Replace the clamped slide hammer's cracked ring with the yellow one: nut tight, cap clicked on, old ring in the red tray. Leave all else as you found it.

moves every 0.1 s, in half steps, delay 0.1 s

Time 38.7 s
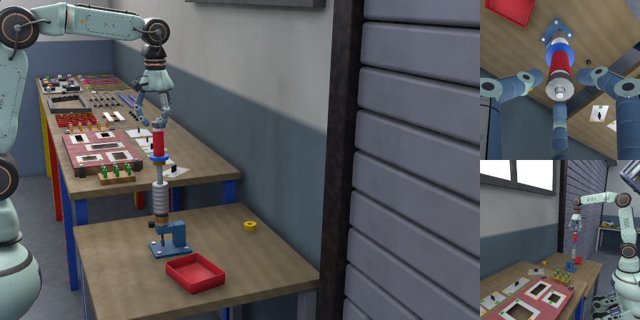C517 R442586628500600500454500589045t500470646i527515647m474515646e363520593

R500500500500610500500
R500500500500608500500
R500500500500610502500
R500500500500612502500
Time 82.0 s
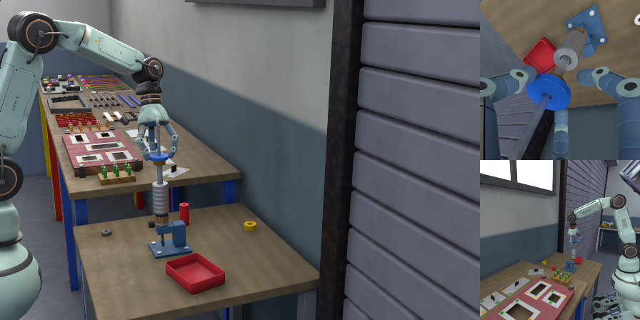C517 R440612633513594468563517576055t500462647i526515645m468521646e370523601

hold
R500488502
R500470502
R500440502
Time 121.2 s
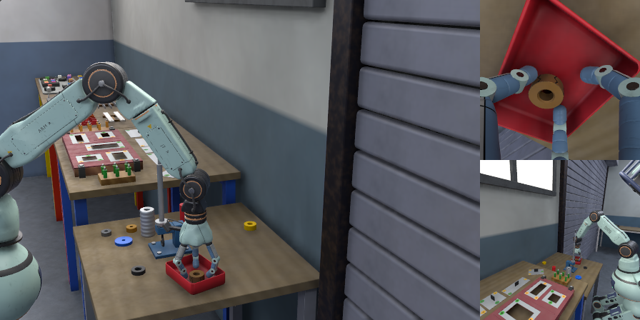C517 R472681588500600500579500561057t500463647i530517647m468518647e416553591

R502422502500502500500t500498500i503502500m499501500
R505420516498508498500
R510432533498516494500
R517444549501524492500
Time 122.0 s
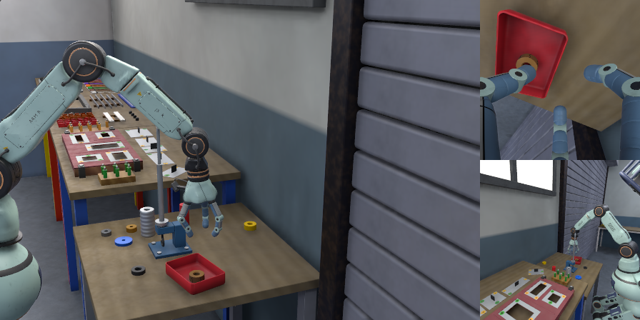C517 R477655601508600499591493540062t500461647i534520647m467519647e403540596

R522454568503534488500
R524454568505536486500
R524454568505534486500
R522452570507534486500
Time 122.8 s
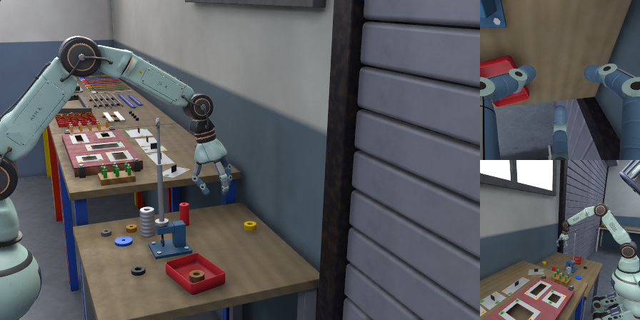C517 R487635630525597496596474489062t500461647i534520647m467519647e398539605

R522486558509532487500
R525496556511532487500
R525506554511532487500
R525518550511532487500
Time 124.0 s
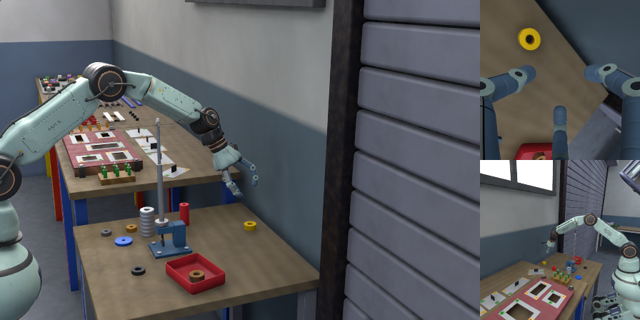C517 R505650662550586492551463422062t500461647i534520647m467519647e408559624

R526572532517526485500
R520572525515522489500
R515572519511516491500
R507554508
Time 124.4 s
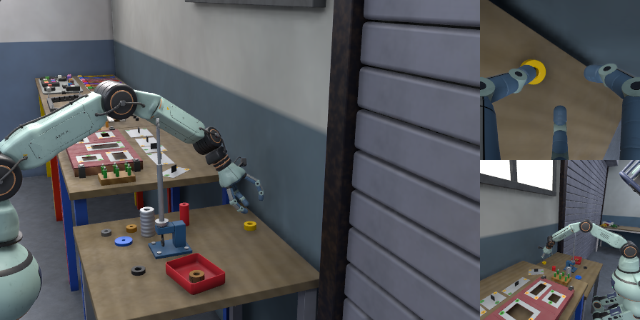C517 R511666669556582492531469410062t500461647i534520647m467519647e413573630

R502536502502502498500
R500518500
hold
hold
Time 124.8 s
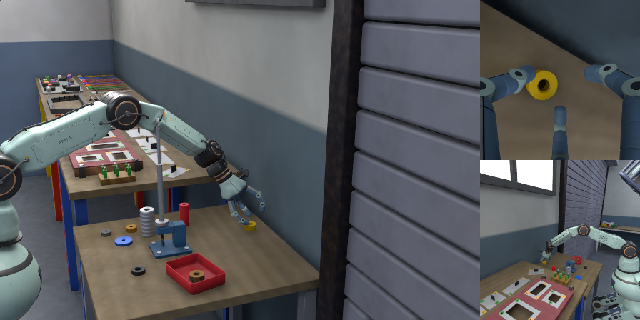C517 R512674670558581491527471408062t500461647i534520647m467519647e415580632

hold
R504506500
R508514501t500501500i499500500m501499500
R506524498t500504499i495497499m506497499
R504530498t500501500i499500500m501499500
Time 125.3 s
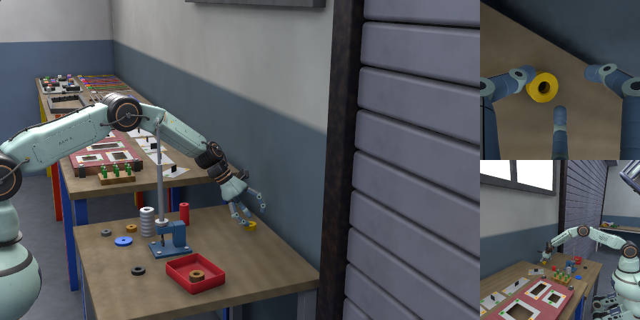C517 R513676670558581492527471408062t500461647i534520647m467519647e416581632

R502526500t500504500i495497499m505497499
R502516500t500504500i497498500m504498500
R500510500498498500500t500504500i496498500
Rt500504500i497498500m504498500
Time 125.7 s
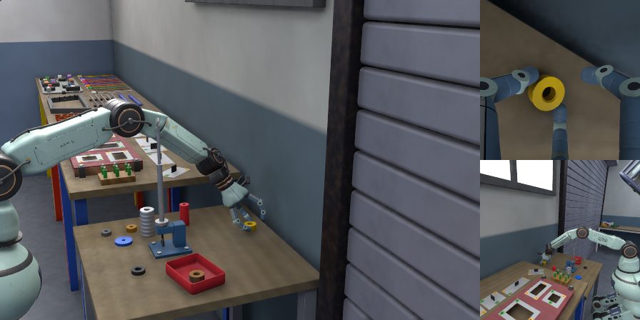C517 R513681670558581491528471408052t500465646i530517646m472516646e417585632

Rt500504500i497498500
Rt500499500i497498500m499500500
Rt500502500m503497499
Rt500504498i495497498m507494497
Rt500505499
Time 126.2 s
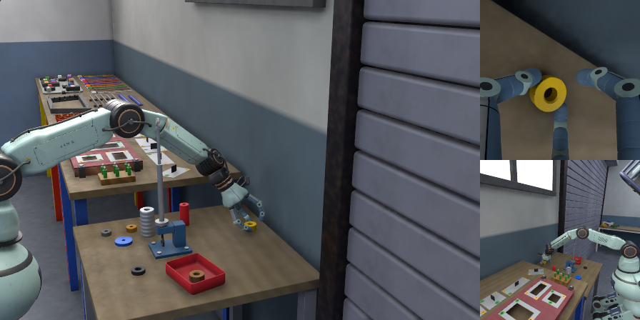C517 R513681670558581491528470409046t500468646i525515646m473516647e417585632

Rt500506499i496498499m507495498
R500498500
R500488500
R500472500m505493499
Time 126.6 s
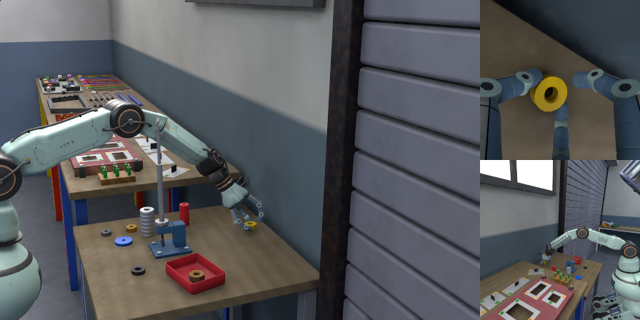C517 R513681670558581491528470409041t500469646i521512645m476516646e417585632

R496446498
R490424493
R479410487500506502500
R467406478500510502500
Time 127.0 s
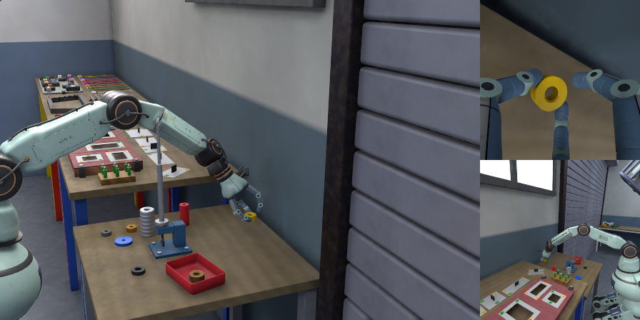C517 R512671669558581491528470409040t500469647i521512645m476516647e414577631

R458404471500512502500m504493497
R454406469500512502500
R452408469500514502500
R452408469500514502500
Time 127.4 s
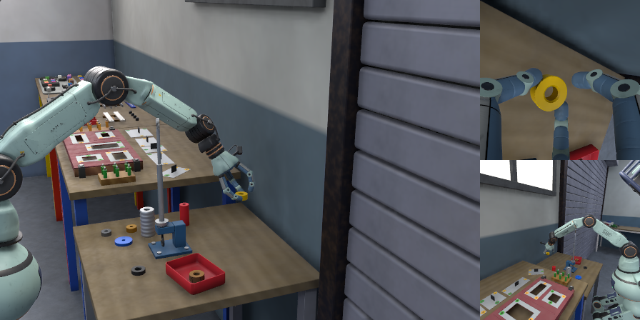C517 R504650663557581487521471407040t500469647i521512645m476516646e406559626

R452406469500514502500
R454410471500512502500
R454408471500512502500
R454406469500514502500
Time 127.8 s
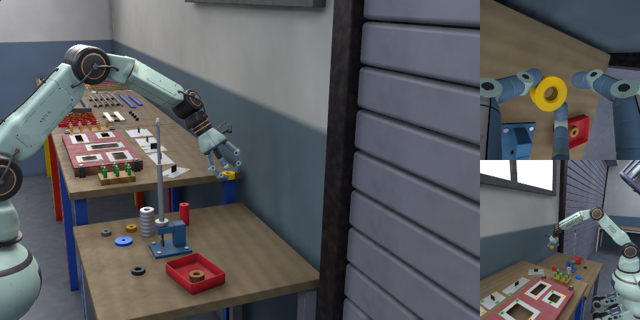C517 R493630656555582483513471405040t500469647i521512645m476516646e396544619

R454406469498514502500m504492498
R454408469498514500500
R454410469500514500500
R452408469500514500500
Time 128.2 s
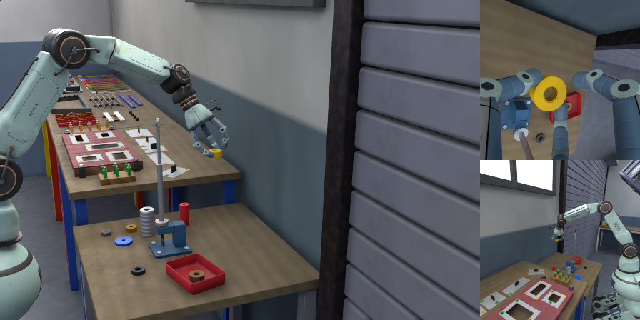C517 R483610649553582477503471404041t500468647i521512645m475515646e385533612

R448410469498514500500
R444414466498514502500
R440418464500514500500
R438422462498514500500
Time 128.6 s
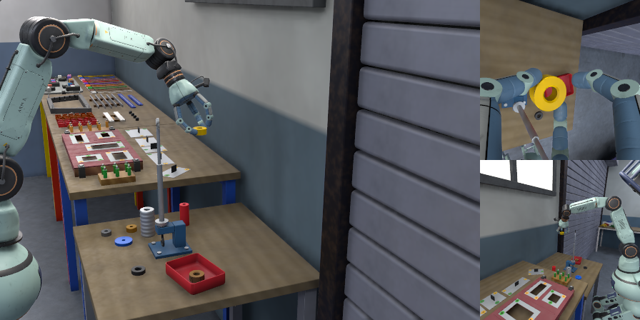C517 R471591642550582472494471404041t500468647i521512645m475515646e374526605

R430426460498514500500
R428436461498514500500
R428448463498512500500
R432462466498510500500
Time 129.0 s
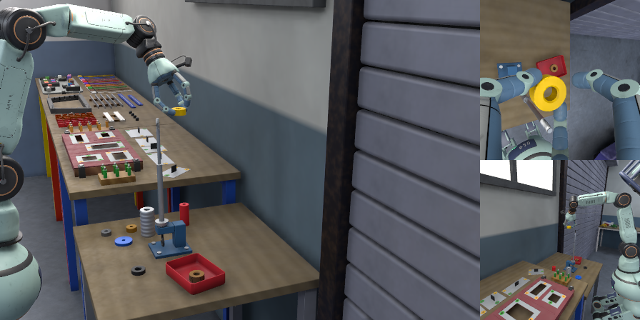C517 R456575633548581467484471406041t500468647i521512645m475515646e363520595

R446486473500508500500
R465508482500506500500
R484522493
R494528498
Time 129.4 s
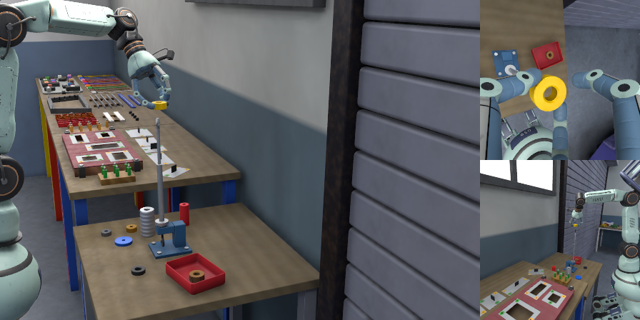C517 R445571627547581464479471407041t500468647i521512645m475515646e355518588

R498518500500502500500
R500506500
hold
hold
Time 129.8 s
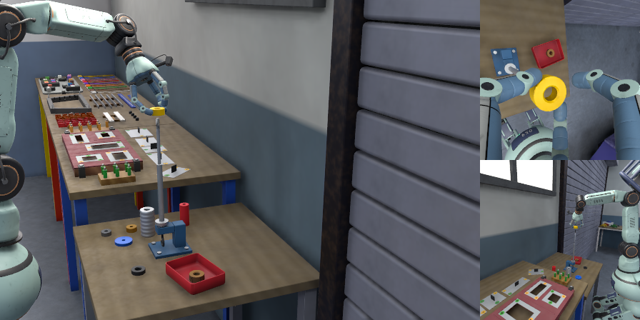C517 R444575627546581464478471407041t500468647i521512645m475515646e355518588

R500510500
R500522500
R500528498500500502500
R500526498
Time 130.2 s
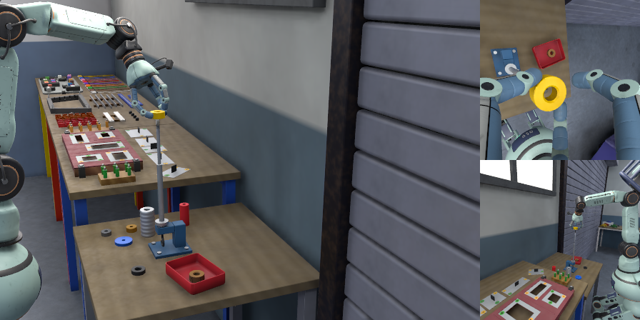C517 R444578627546581464478471407041t500468647i521512645m475515646e355518588

R502520500506500506500
R502518500511500515500
R504520498519500523500
R504524496522500527500
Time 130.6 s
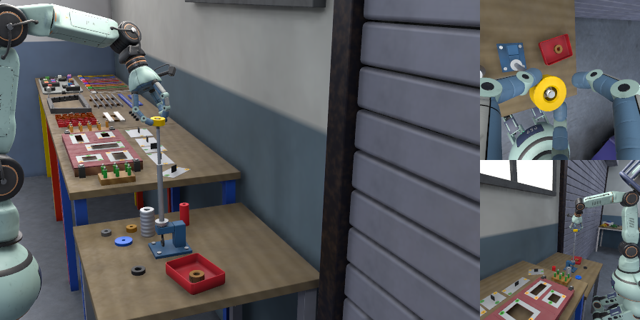C517 R444583627539586468480474405041t500468647i521512645m475515646e356518589

R504526494524500528500
R504528496524500530500
R504528496522500529500
R506530496524500530500
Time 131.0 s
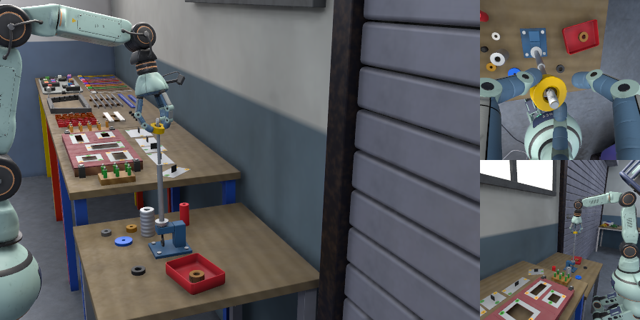C517 R444589626519597485484488402041t500468647i521512645m475515646e358519591

R506530496524500530500
R504530496524500532500
R504532496524500530500
R504532496524500530500
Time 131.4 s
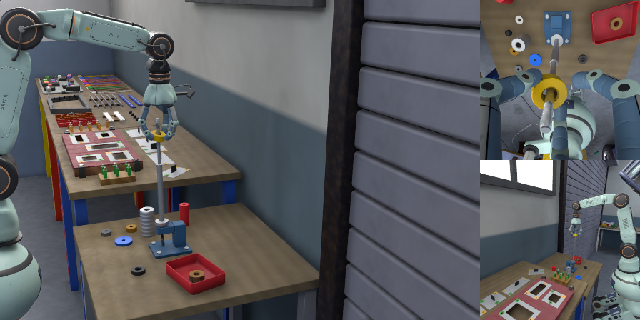C517 R445596626497600503486502401041t500468647i521512645m475515646e366521594

R502530496522500529500
R504530496522502529500
R502528496520502525500
R502522496515500519500t500506498m504494499
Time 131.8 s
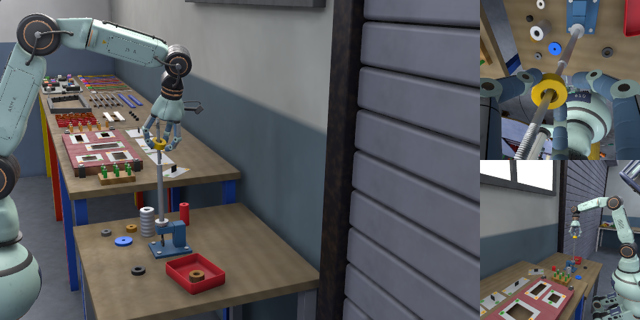C517 R445603626475595520483516403040t500469647i521512645m475515646e377524595

R500524498509500513500
R500530500
R500540500
R500546500
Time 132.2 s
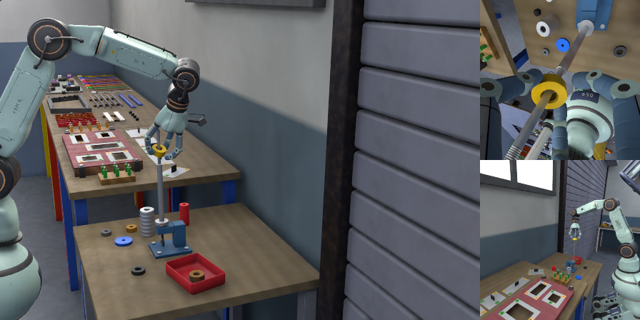C517 R445608626468591525482520404041t500469646i521512645m474515647e383527595

R500542500
R500538500
R498534500
R498536500
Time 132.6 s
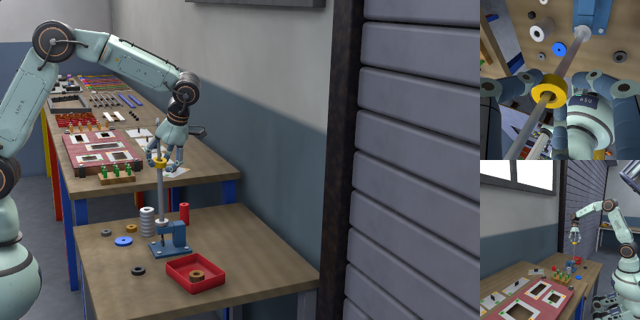C517 R445617626468591525482520404040t500469646i521512645m474515647e386529596

R498552500m506494498
R500574500
R500594500
R500606498
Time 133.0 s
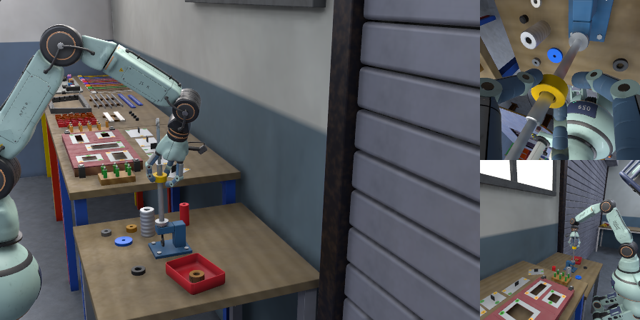C517 R445631626468591525482520404040t500469646i521512645m475515647e390531597

R500608498
R498602500
R498582500
R498558498
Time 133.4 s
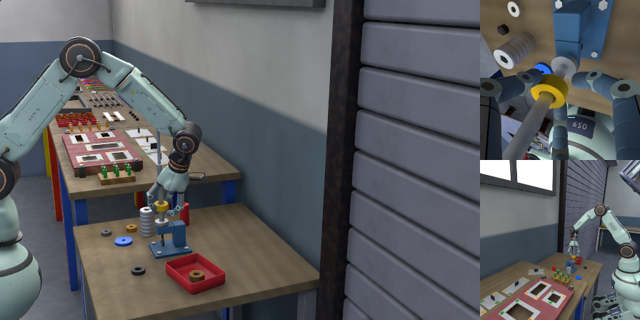C517 R445653626468591525482520404040t500469646i521512645m475515647e400538599

R500536498
R500524500t500504499m503496498
R500512500500498498500t500502500m501499500
R500504500500496498500t500499500i501501500m499501500
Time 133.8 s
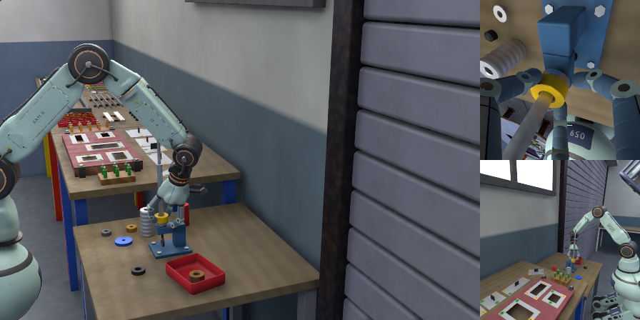C517 R445661626468591525482520404041t500468646i521512645m475515647e405543600

R500500500t500497500i503502500m497502500
Rt500495500i505503500m496503500
Rt500494500i508505501m493503500
Rt500497500i508504502m495502500
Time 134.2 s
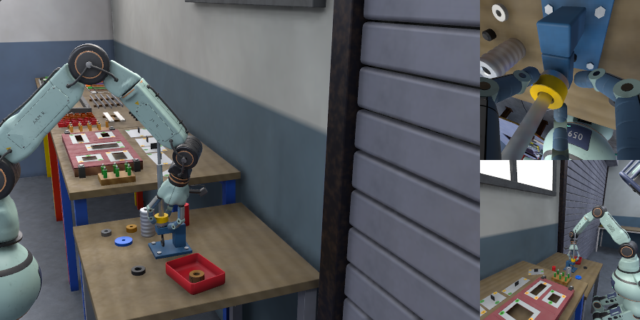C517 R445661626468592525483520404049t500464647i524514645m472517647e405543600

R502500498t500501500
R511498491t500502500i504502501
R523498481t500501500
R544496467
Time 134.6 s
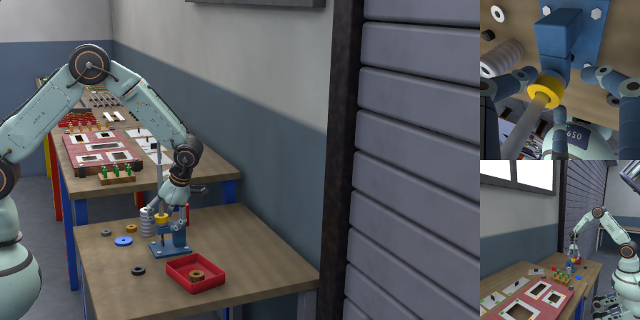C517 R447660624468592525484521404057t500463647i531518647m468519647e405543600

R559496456t500499500i502501500
R553498455502496498500
R537500458502490496500
R510502467503482492500
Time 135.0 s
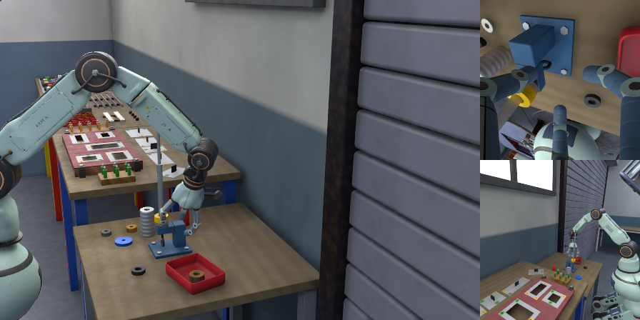C517 R458660615468591525486522403059t500463647i533519647m468519647e410547596

R490504473503476488500
R478506473503472484500
R474506470503468484500
R474506472503466484500
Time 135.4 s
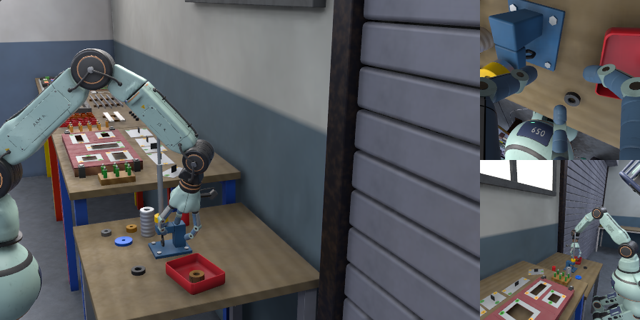C517 R455661609473594522507524403059t500462647i533519647m468519647e409545594

R474508472503466486500
R474508470503466486500
R474508470501466486500
R474506470501466486500
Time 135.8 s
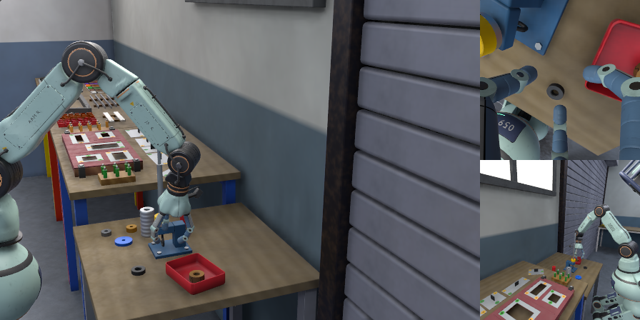C517 R450663602478596518534524409059t500462647i533519647m468519647e404541592

R474506472501466488500
R474508472501464488500
R476508472499464488500
R476506474499466488500
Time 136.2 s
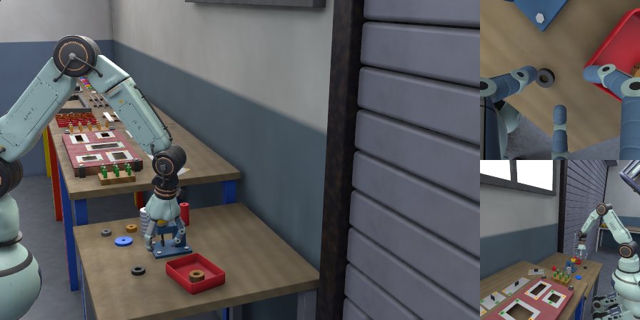C517 R444665596484598513559520422059t500462647i533519647m468519647e400537591

R475508478499466490500
R477508485499464490500
R479508491497464490500
R478508497497464490500
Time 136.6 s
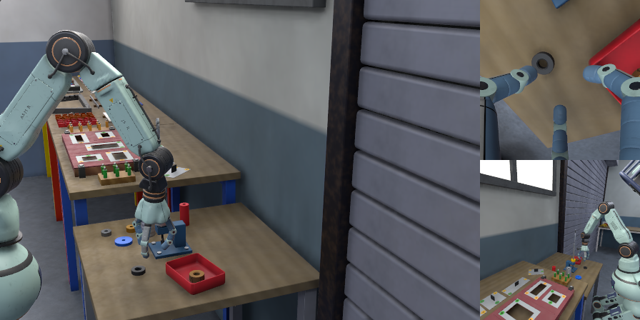C517 R439666591489599509579514441059t500462647i533519647m468519647e397534591

R478508503497466490500
R480510507497466492500
R483510513497464492500
R485510521497466492500
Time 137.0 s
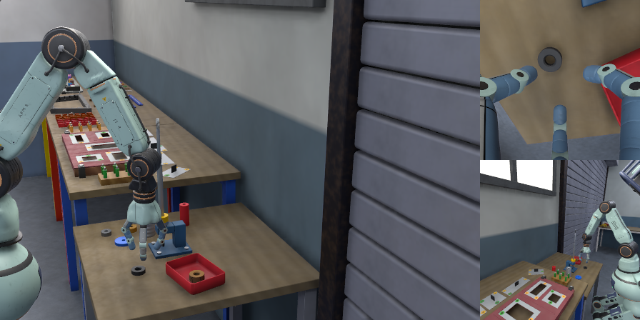C517 R435669592495600504593506464059t500462647i533519647m468519647e393532592

R486512525496470494500
R489522521496476496500
R495532514496486496500
R497536508498492498500
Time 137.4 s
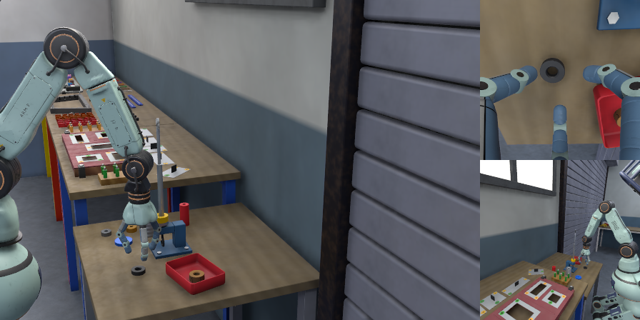C517 R432672597499600500599501484059t500462647i533519647m468519647e393532595

R498532502
R500520500
R500506500
hold
